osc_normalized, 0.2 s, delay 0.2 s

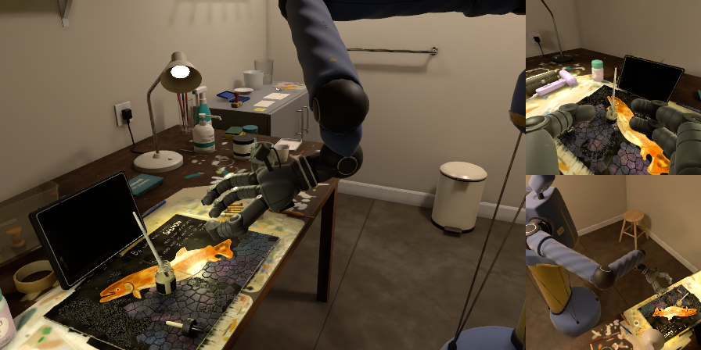R 931 -136 164, 88 -24 -40, -26 -97 1, 51, tips 0 -38 161, 15 36 162, -15 36 163. Camera 1064 492 521, -33 -86 -40, -93 36 -1

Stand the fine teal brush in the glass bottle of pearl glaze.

done
